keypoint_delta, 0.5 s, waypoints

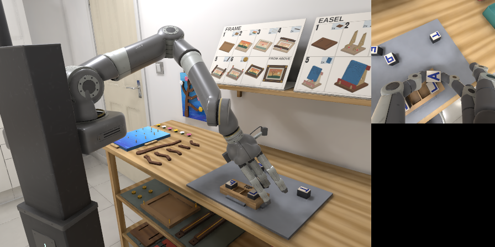R 224 458 796, 49 87 4, 14 -4 -99, 30, tips 0 -27 175, 30 95 176, 0 26 177, -30 96 176. Camera 555, -2 30 95, 100 6 0

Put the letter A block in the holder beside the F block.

R468500557506499419462501453t500514495i500500500m500477492r500501499
